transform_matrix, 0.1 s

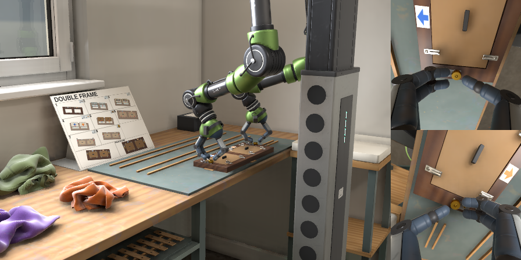R 251 -168 41, 1 1 -100, 86 51 1, 20, tips 0 -19 129, 12 18 131, -12 18 131. L 250 177 42, 1 0 -100, -100 -1 -1, 20, tips 0 19 129, 12 -18 131, -12 -18 131. Base. Camera -673 1575 508, 57 -80 -21, -82 -58 0
right matrix: -0.506 0.862 0.005 0.251 0.862 0.506 0.007 -0.168 0.003 0.008 -1.000 0.041; gripper: 0.020; thumb: 0.000 -0.019 0.129; index: 0.012 0.018 0.131; middle: -0.012 0.018 0.131
left matrix: 0.009 -1.000 0.009 0.250 -1.000 -0.009 0.005 0.177 -0.005 -0.009 -1.000 0.042; gripper: 0.020; thumb: 0.000 0.019 0.129; index: 0.012 -0.018 0.131; middle: -0.012 -0.018 0.131
base: 0.000 0.000 0.000

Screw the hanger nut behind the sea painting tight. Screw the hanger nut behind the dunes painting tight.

right matrix: -0.938 0.348 -0.006 0.250 0.348 0.938 0.001 -0.168 0.006 -0.001 -1.000 0.042; thumb: 0.000 -0.018 0.129
left matrix: 0.636 -0.772 -0.002 0.248 -0.771 -0.636 0.003 0.176 -0.003 0.000 -1.000 0.042; middle: -0.012 -0.018 0.130
